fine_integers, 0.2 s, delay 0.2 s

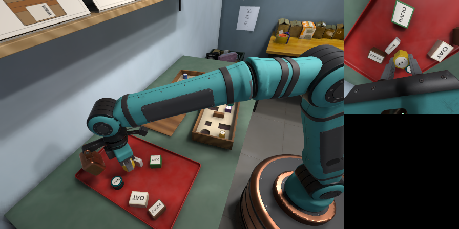R 836 198 65, 0 0 -100, -70 71 0, 35. Base. Camera 574 490 584, 20 -72 -66, -98 -20 -7
83591,19841,6541,11935,-29037,69,3524,0,0,0

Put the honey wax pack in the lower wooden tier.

81884,13652,12264,11278,-29286,74,0,4,4,0
